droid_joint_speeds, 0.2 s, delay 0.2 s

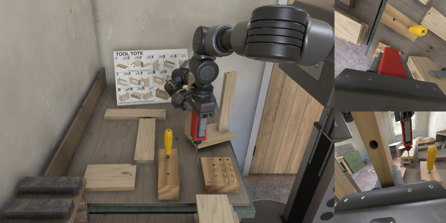R joints 65 32 -104 74 -1 66 -125, 492 -64 203, -35 94 -1, 94 35 1, 18. L joints 106 19 -112 102 -71 12 4, 517 148 257, 0 0 -100, 21 -98 0, 42. Torso joints 836. Base. Camera 663 853 741, -5 -86 -51, -100 6 1

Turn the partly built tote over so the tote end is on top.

[-0.02, -0.02, 0.06, -0.03, -0.20, 0.07, 0.34, 1.00, 0.00, -0.16, 0.17, 0.75, -0.01, -0.19, 1.54, 0.71, -0.001, 0.000, 0.000, 0.00]
